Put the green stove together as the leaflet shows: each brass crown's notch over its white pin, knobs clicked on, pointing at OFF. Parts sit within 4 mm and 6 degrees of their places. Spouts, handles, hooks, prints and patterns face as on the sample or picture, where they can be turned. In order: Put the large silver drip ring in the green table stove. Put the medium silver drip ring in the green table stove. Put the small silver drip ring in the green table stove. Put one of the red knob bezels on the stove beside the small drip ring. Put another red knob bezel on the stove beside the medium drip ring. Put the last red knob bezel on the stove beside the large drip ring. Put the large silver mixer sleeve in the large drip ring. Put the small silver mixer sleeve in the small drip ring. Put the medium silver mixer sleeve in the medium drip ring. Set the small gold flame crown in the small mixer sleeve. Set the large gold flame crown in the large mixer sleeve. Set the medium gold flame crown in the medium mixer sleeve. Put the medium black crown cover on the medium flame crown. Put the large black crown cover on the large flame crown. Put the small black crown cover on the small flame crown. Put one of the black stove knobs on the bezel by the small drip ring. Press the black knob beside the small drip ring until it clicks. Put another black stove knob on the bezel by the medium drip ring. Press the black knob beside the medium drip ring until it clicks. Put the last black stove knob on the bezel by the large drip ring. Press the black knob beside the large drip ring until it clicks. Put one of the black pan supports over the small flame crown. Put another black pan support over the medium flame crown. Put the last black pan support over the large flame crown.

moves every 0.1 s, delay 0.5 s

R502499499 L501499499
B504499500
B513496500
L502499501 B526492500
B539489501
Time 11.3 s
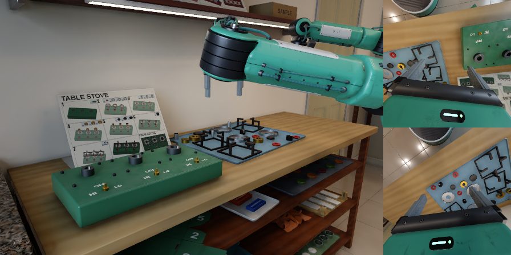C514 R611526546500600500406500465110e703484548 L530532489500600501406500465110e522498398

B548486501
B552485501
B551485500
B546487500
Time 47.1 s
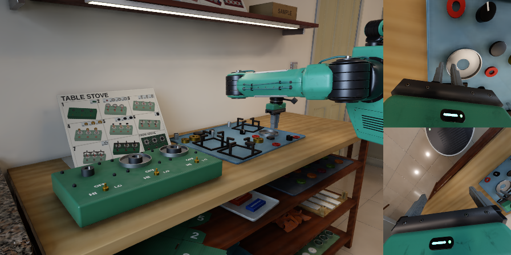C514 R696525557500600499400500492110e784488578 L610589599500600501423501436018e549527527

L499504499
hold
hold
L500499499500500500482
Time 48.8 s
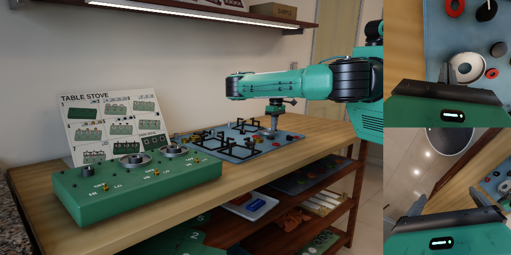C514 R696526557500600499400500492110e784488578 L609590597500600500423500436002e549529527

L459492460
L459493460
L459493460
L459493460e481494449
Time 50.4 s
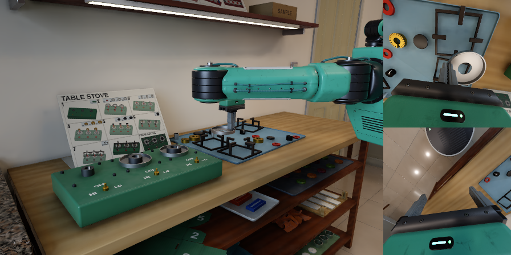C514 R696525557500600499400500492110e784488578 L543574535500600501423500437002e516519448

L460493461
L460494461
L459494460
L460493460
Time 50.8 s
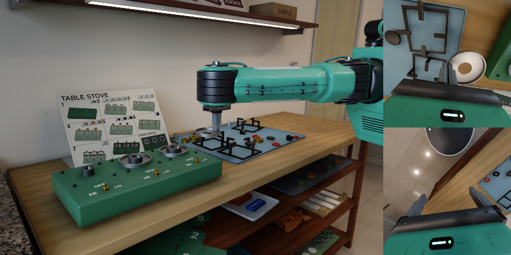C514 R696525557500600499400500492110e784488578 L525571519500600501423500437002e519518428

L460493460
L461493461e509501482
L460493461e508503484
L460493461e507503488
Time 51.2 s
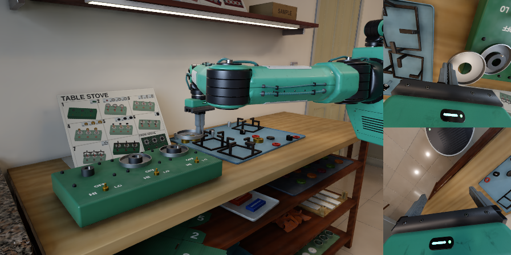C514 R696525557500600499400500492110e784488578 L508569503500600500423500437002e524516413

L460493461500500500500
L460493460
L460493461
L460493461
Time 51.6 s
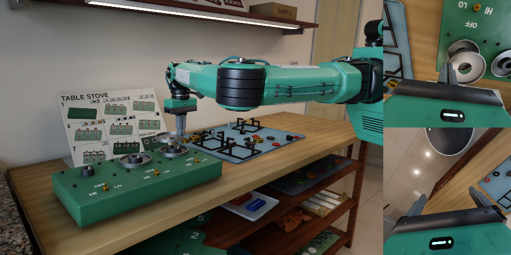C514 R696525557500600499400500492110e784488578 L491567487500600500423500437002e529516403

L460494461
L460494460e495501506
L460496461e493503510
L460499462
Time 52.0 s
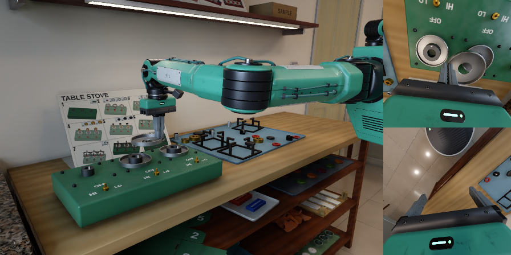C514 R696525557500600499400500492110e784488578 L473565471501600501423501437002e532516398

L462506464
L467511468
L478515478
L489515489
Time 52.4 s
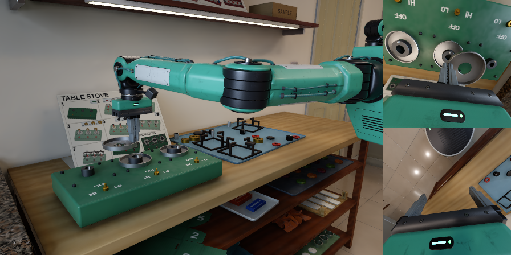C514 R696525557500600499400500492110e784488578 L456563454501600501423501437002e531516399

L497509496
hold
L501498500
hold
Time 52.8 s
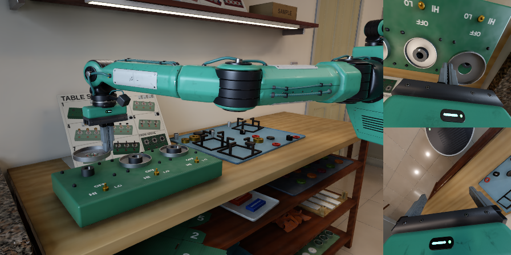C514 R696525557500600499400500492110e784488578 L441567440501600501423501437002e528516405

hold
L502500500500500501500
L503501500500500502500
L502503500
L501503500
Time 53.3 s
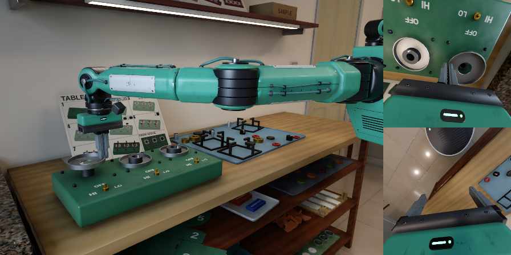C514 R696525557500600499400500492110e784488578 L439570439500600500423500437002e527516406

L501504500
L502505499
L502504499
L501503499
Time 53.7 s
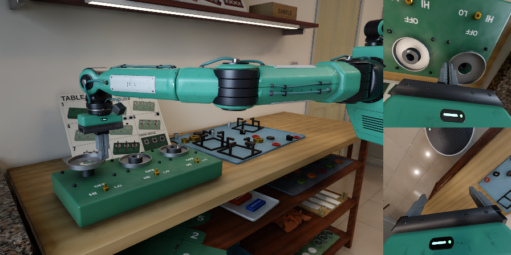C514 R696525557500600499400500492110e784488578 L439571439499600500423499437002e527516406

hold
L501500500
hold
hold
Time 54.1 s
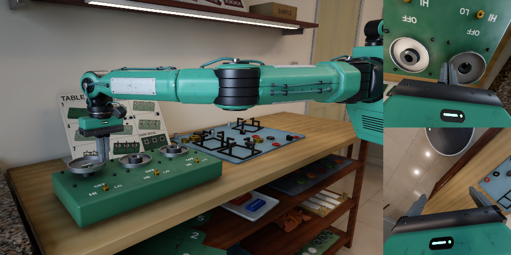C514 R696525557500600499400500492110e784488578 L439573439499600500423499437002e527516405

hold
hold
L502497500
L503497500
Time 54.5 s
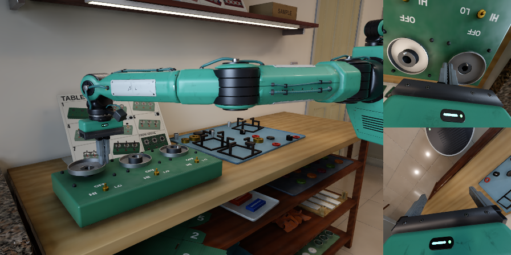C514 R696525557500600499400500492110e784488578 L439575439499600500423499437002e527516406

hold
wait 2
L502501500
L502504500
L502506500
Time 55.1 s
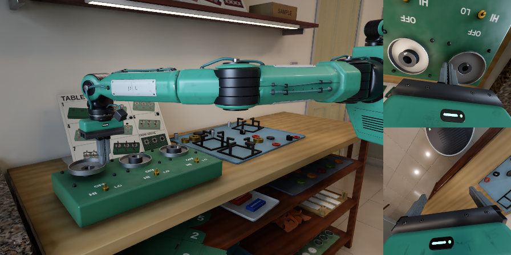C514 R696525557500600499400500492110e784488578 L439575439499600500423499437002e528516405

L502507500
L502505500
L502504500500500500516
hold
hold
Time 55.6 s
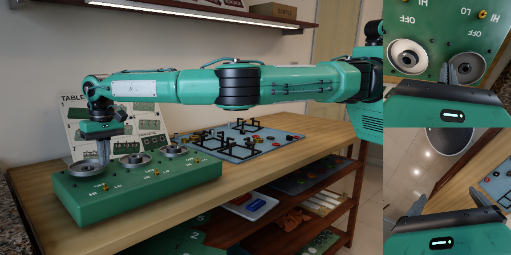C514 R696525557500600499400500492110e784488578 L439576439498600500423499437002e528516405

hold
hold
hold
L501490500
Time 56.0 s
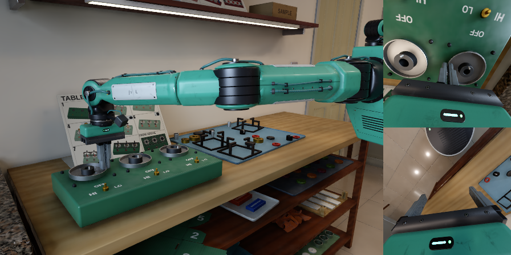C514 R696525557500600499400500492110e784488578 L440579439498600500423499437014e528516405

L503480501
L512471507
L523467515
L536473524e510502481
L545484529e512503481
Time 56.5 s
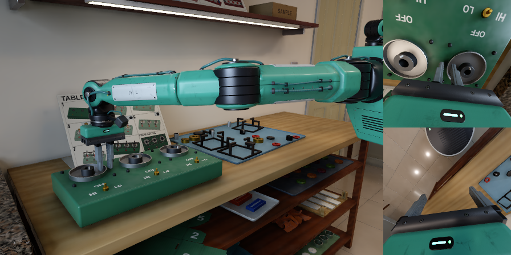C514 R696525557500600499400500492110e784488578 L440579439499600500423499437018e528516405

L549494532e512502482
L550499533e509501486
L551502534
L551504534
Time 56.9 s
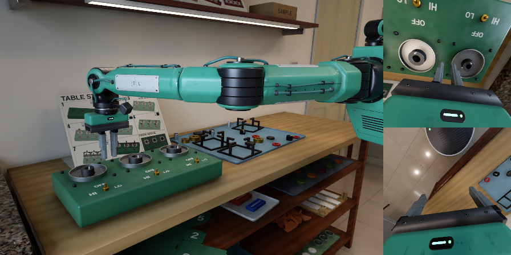C514 R696525557500600499400500492110e784488578 L444569442498600500423499437018e530515402

L551506534501500498500
L550506533501500498532
L551506533e498502502
L550506533e497502504
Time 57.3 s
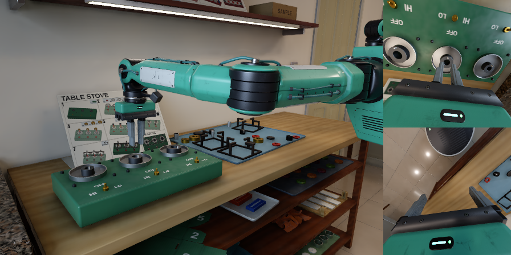C514 R696525557500600499400500492110e784488578 L463565455498600500423498437018e535516394

L550506534e493503508
L551506534
L550505533
L550506533
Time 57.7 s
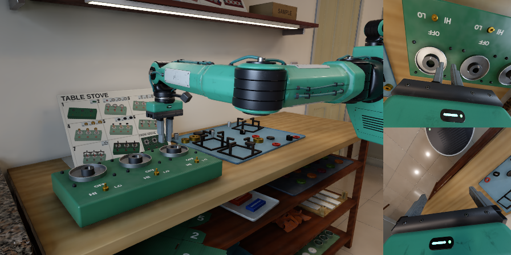C514 R696525557500600499400500492110e784488578 L483567469499600500423499437018e537515391

L550506533
L550505533
L549505533
L549505533
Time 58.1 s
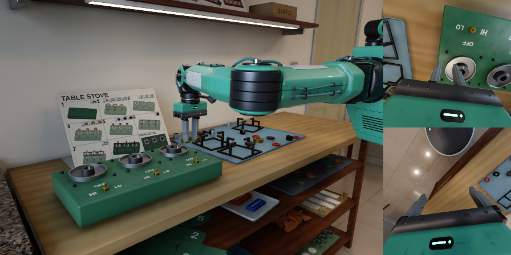C514 R696525557500600499400500492110e784488578 L504570482499600500423499437039e535516394

L549505533
L549505532
L550505533
L549505532e484504556
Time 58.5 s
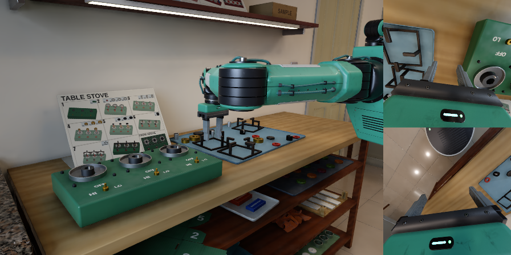C514 R696525557500600499400500492110e784488578 L524573496499600500423499436050e529515403

L549505532e487503560
L549505533e490503564
L549506533e495505568
L548506532e500506568
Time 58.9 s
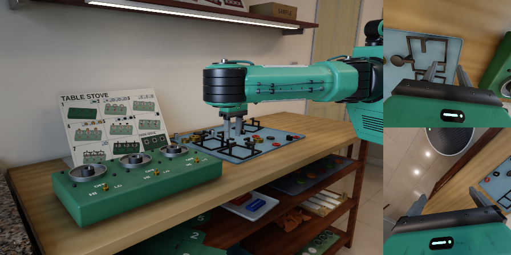C514 R696525557500600499400500492110e784488578 L544575510499600500423500436050e521517419

L549508532e504507568
L548510532e509510567
L546514530e514512564
L540518527501500500500e516513555
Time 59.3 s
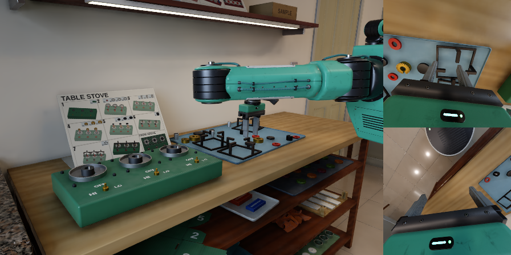C514 R696525557500600499400500492110e784488578 L565578524500600500423500437050e516518444

L528519518e513511537
L515517509
L506509502
hold
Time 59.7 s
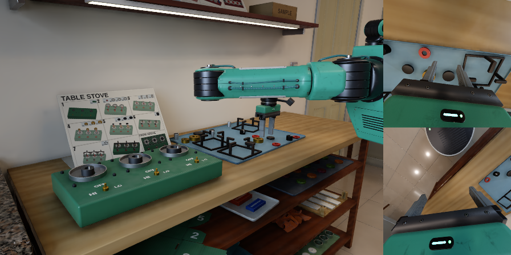C514 R696525557500600499400500492110e784488578 L585581537500600500423500436050e518521473

hold
hold
hold
hold
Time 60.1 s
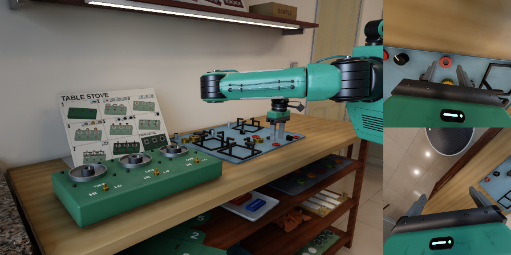C514 R696525557500600499400500492110e784488578 L598589546500600500423500436050e523526490

L499500499
L498500499
L499500499
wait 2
L501504500
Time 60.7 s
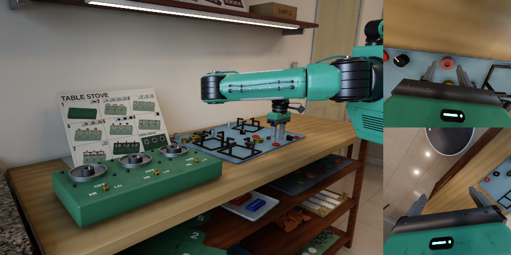C514 R696525557500600499400500492110e784488578 L598590546500600501423501436050e523526490

L501508501500500499500
L501509500
L500506500
L500504499
L500503499
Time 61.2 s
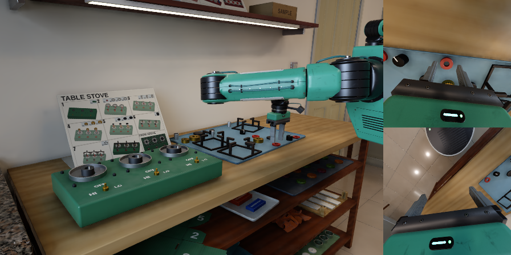C514 R696525557500600499400500492110e784488578 L597590546500600501423501436050e523527490

L501502499
hold
hold
L500499499500500500460
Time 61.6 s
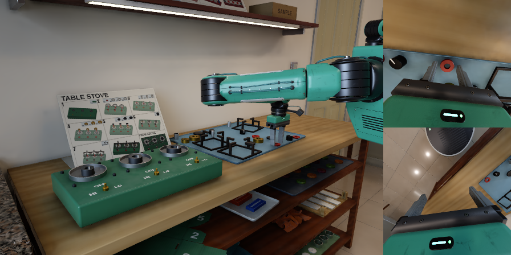C514 R696525557500600499400500492110e784488578 L598594546501600501423501436050e523528490

L500499499500500500460
L500499499500500500462
hold
hold
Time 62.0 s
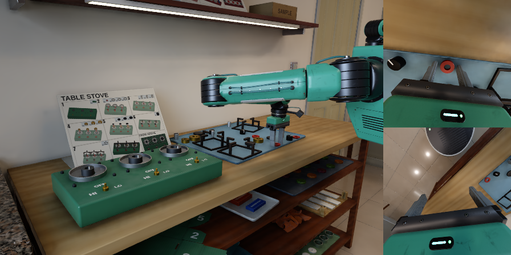C514 R696525557500600499400500492110e784488578 L598595546501600501423501436050e523529490

hold
L500491499
L498481498
L491470491
L482465482
L472468471
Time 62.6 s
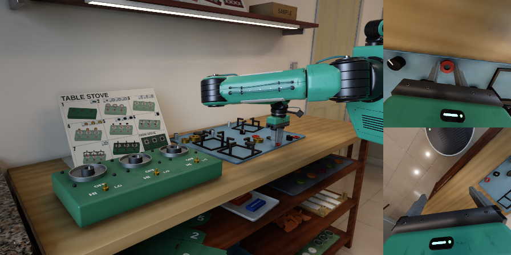C514 R696525557500600499400500492110e784488578 L598595546501600501423501436035e523529490

L464476464e487484445
L460484461e489487436
L459489460
L459493459
